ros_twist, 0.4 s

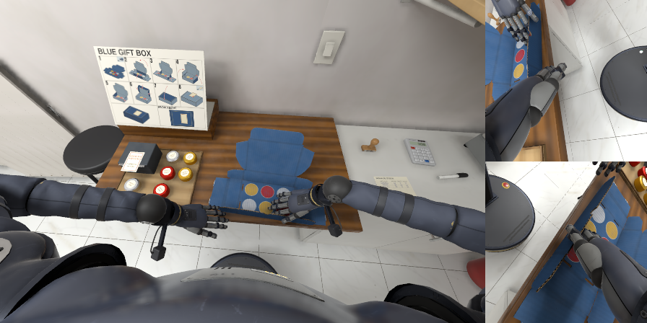R 349 -179 880, 9 -31 -95, -2 95 -31, 31, tips 55 104 75, 27 144 97, 4 157 97, -18 145 97, -40 122 85. L 245 184 890, -5 18 -98, -29 94 18, 30, tips 55 -104 75, 27 -143 97, 4 -153 102, -18 -145 97, -40 -124 84. Base. Head 7 57. Camera 118 9 1546, 54 6 -84, 11 -99 0

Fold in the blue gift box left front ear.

right_twist: {linear: {x: 0.000, y: 0.000, z: 0.000}, angular: {x: 0.00, y: 0.00, z: 0.00}}
right_gripper: {position: 0.016}
right_thumb: {thumb_x: 0.000, thumb_y: 0.000, thumb_z: 0.000}
right_index: {index_x: 0.000, index_y: 0.000, index_z: 0.000}
right_middle: {middle_x: 0.001, middle_y: -0.002, middle_z: 0.001}
right_ring: {ring_x: 0.000, ring_y: 0.000, ring_z: 0.000}
right_little: {little_x: 0.000, little_y: 0.000, little_z: 0.000}
left_twist: {linear: {x: 0.154, y: 0.020, z: 0.027}, angular: {x: 0.25, y: 0.05, z: -0.41}}
left_gripper: {position: 0.029}
left_thumb: {thumb_x: 0.000, thumb_y: 0.000, thumb_z: 0.000}
left_index: {index_x: 0.000, index_y: 0.000, index_z: 0.000}
left_middle: {middle_x: 0.000, middle_y: 0.000, middle_z: 0.000}
left_ring: {ring_x: 0.000, ring_y: 0.000, ring_z: 0.000}
left_little: {little_x: 0.000, little_y: 0.000, little_z: 0.000}
cmd_vel: {linear: {x: 0.000, y: 0.000}, angular: {z: 0.000}}
head: {pan: 0.00, tilt: 0.00}
